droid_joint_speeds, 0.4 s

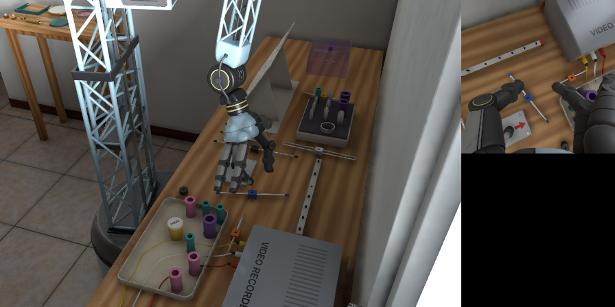R joints 36 63 -15 120 -22 -33 110, 470 -465 141, 35 -32 -88, -62 -78 4, 55, tips 0 -40 176, 30 122 159, 0 38 178, -30 125 157. Torso joints 805. Camera 499 -1423 937, -9 79 -61, 99 11 0

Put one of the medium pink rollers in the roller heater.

[0.30, 0.04, -0.02, -0.22, 0.04, 0.22, 0.17, 0.64, 0.000, 0.000, 0.000, 0.000, 0.000, 0.000, 0.000, 0.000, 0.000, 0.000, 0.000, 0.000, 0.003]
